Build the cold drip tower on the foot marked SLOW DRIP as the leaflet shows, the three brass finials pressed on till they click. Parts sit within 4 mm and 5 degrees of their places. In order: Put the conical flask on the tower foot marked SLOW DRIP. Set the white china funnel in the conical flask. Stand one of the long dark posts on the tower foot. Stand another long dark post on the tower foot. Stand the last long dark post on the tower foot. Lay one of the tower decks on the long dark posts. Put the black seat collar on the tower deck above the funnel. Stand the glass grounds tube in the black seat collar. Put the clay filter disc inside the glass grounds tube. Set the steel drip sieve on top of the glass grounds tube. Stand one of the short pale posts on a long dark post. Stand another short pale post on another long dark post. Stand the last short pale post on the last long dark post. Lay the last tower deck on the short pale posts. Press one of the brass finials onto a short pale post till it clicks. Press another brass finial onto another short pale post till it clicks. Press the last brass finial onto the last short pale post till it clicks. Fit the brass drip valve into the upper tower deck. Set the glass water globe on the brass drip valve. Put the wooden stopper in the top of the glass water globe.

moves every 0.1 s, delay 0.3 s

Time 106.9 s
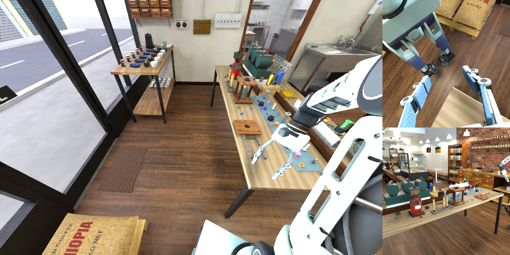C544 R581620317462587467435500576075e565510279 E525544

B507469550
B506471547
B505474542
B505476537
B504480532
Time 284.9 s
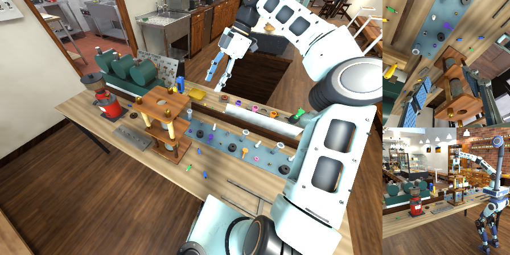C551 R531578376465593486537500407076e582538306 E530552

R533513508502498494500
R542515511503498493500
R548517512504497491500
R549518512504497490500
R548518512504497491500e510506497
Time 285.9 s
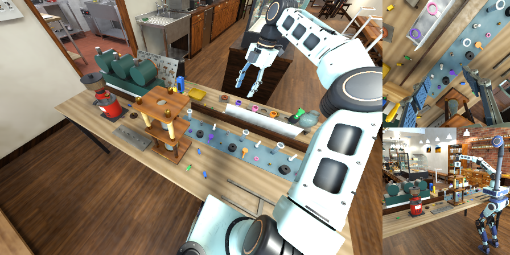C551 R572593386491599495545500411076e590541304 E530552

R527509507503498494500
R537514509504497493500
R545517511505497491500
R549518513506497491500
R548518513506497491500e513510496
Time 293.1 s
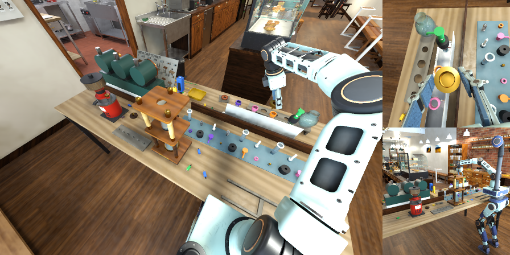C551 R618611383549587491482500402057e593542302 E530552

R463488476499519500500e482486500
R464488477499519500500e481486499
R464488477499519501500e479484498
R465488477499518501500
R464488477500518500500e483485495
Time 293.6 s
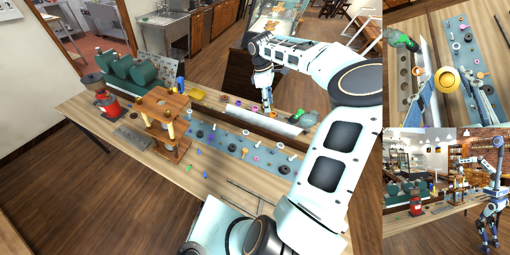C551 R598605370543586475449500414057e586535302 E530552

R464488477499519500500e482485494
R463488477499519500500e485488494
R463488477499519500500
R464488477499519500500
R464487477499519501500
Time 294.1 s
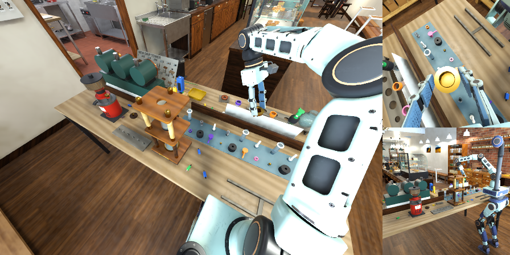C551 R579598357532586461422500437057e576527299 E530552

R464487477499518501500
R464488477499518501500
R463488479499519501500
R462486481500519500500
R460484486500519500500
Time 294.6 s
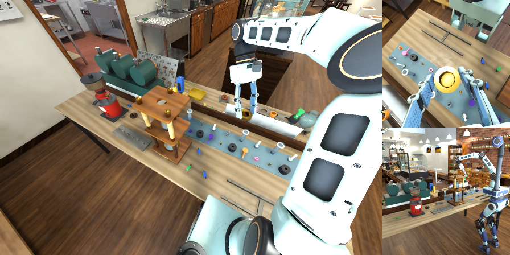C551 R560592345517586451405500467057e571520294 E530552

R458481491499518501500e493494495
R457479498499518501500e492497500
R455477502500519501500e489498501
R453477503500519501500
R453477503500518501500
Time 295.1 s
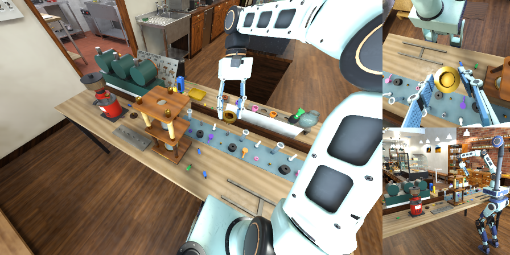C551 R539584336499586448400500502057e566514289 E530552

R454477504500518501500
R454476504500519500500
R454477504500519500500
R454479506500518501500
R455486511500518501500
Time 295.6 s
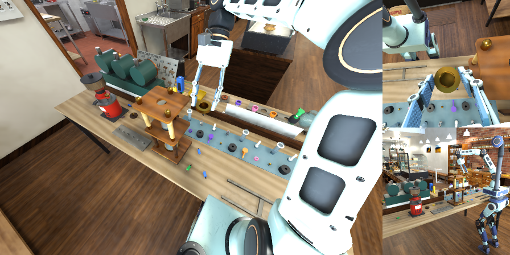C551 R513571337481586452407500536057e558513289 E530552

R455494517501518500500
R457502522501517500500
R462507524501516500500
R472508520501512500500
R482506514501508500500
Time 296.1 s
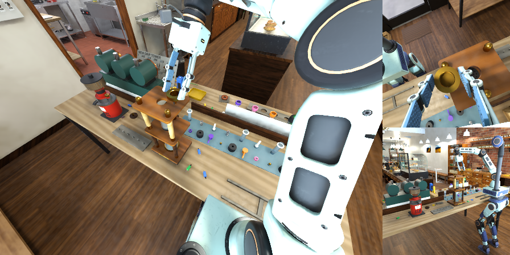C551 R488563342467586461425501566057e550513291 E530552

R492503507
hold
hold
hold
R500500500
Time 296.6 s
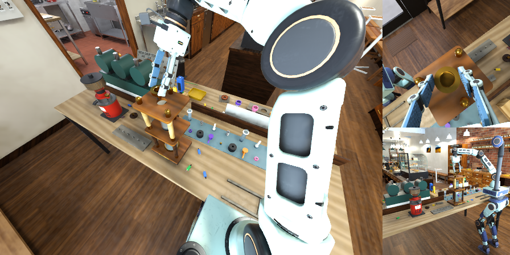C551 R474566351461586469439500579057e544517296 E530552

hold
hold
hold
R500500500
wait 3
R501501500
R502503501
R502504501
R501504501
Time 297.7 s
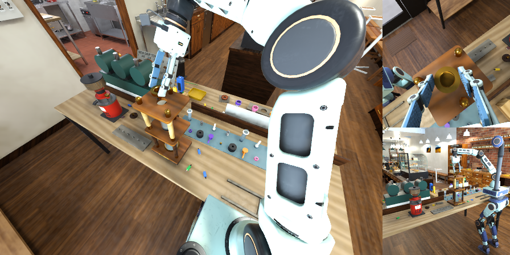C551 R474566351460586469439500579057e544517296 E530552

R501505500
R501505500
R500504500
R500504500
R500505500
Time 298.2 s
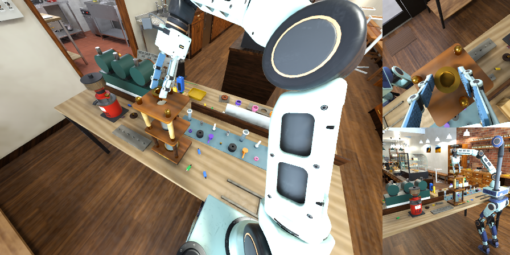C551 R475569352460586469438500579057e544517296 E530552

R500505500
R500505500e504501501
R500505500
R501505500
R500505499
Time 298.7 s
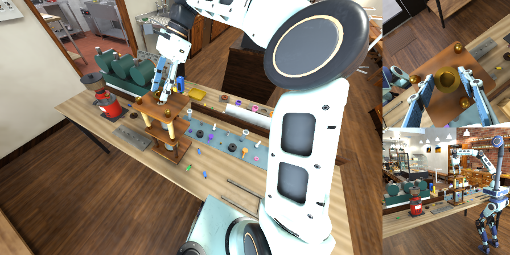C551 R475571352460586469439500579057e545517296 E530552

R500504500
R500504500
R500505500
R500505500
R501505500
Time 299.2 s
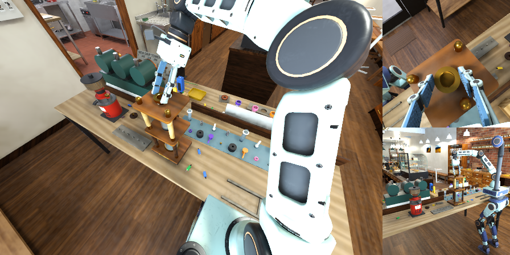C551 R475575351460586469439500579057e546518297 E530552

R501504500
R500503500
hold
hold
R500500500
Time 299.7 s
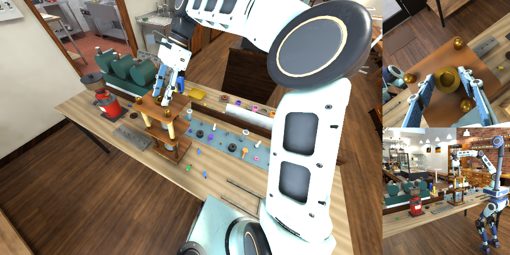C551 R475578351460586469438500579057e546518297 E530552

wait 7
R500500500500500500512
hold
hold
hold
R501499501
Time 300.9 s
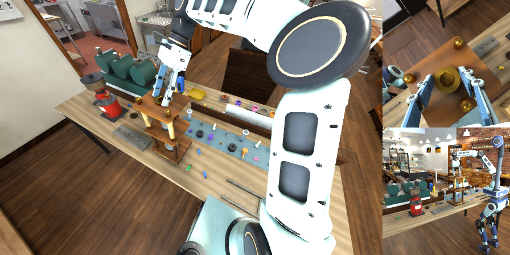C551 R475578352460586469439500579065e546518297 E530552

R503494503
R508486504501500500505
R515476504501500499500
R523469503501500498500
R534469498502500497500
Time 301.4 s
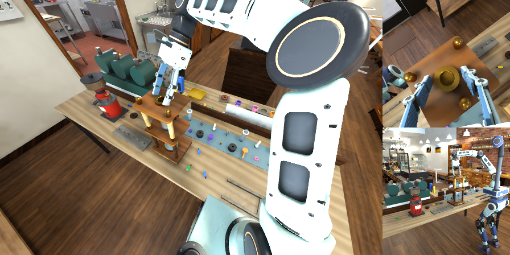C551 R476576352460586469439500579069e546518297 E530552

R543473494503499496500
R546482497504499495500
R544491503504499494500
R534498505503499495500
R526500505502499496500
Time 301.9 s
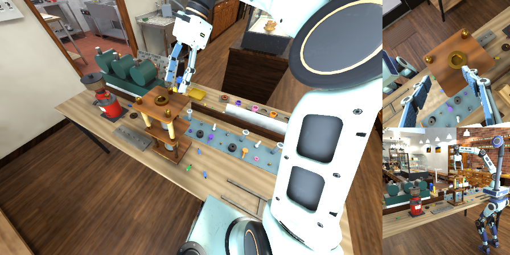C551 R493561352465590473438499579074e550514292 E530552

R524502506502499496500
R528503507503499496500
R538504509504499495500
R547505511504499494500
R551506513505499494500
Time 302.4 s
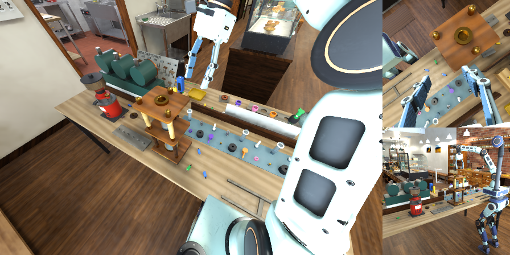C551 R511560355473594478437500578074e554511287 E530552

R547506512505499494500
R537504509504500495500
R527504507503500496500
R524504506503499496500
R525504506503499496500
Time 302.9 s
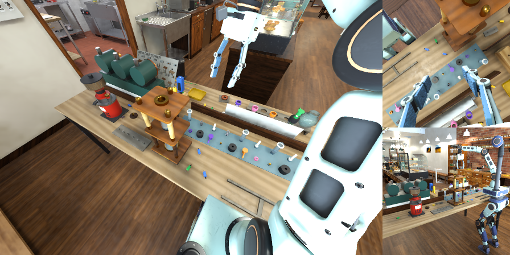C551 R536563361482597486436500577074e559510285 E530552

R535505508503500495500
R545507511504499494500e513502498
R552508511506499494500
R552509510506499494500
R548508509505499494500
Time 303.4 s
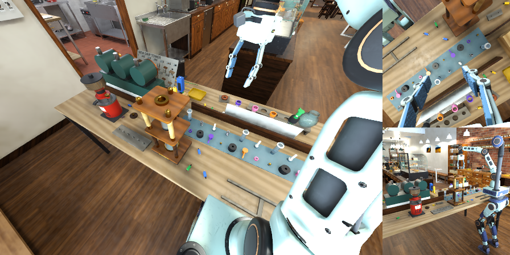C551 R553565365490599491435500576074e562510284 E530552

R544508509504499494500
R533506507504500495500
R523504504503500497500
R523503503503499497500
R531506505504500496500
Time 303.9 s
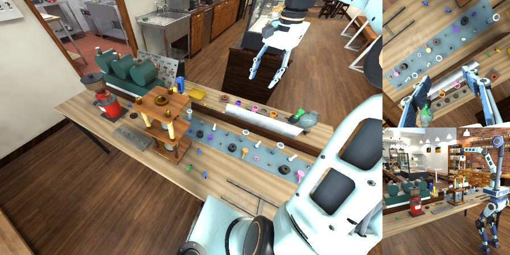C551 R579570370500600500434500575074e569511283 E530552

R541508506504500495500
R549509507505499494500
R552511508506499493500
R552511506506499493500
R545510505505499494500
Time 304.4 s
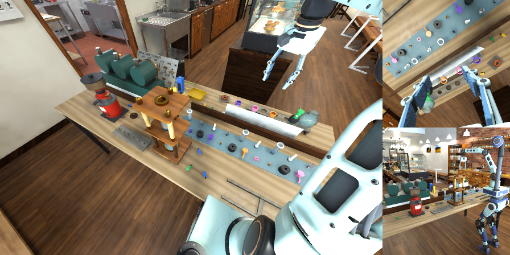C551 R596573373508599507433500574074e572512282 E530552

R539509503505499495500
R528506502504500496500
R521504501503500497500
R525507502503499497500
R535511503504499496500e514506498
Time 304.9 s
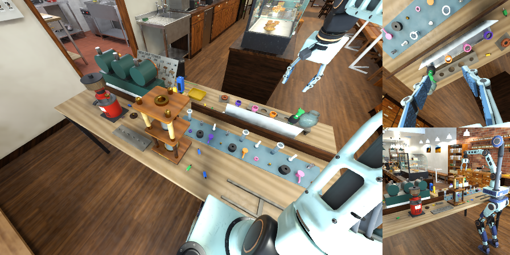C551 R621579375517597517431500573074e579514281 E530552

R545514503505499495500
R549516502506499494500
R548517501506499494500
R542516501505500495500
R531512501503500496500
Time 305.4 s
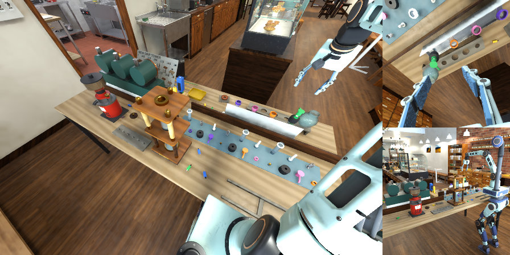C551 R640584376524594524430500572074e585516280 E530552

R521510501502500497500
R521512500503500497500
R527517501503499497500
R533526502504499496500
R537534504504499496500
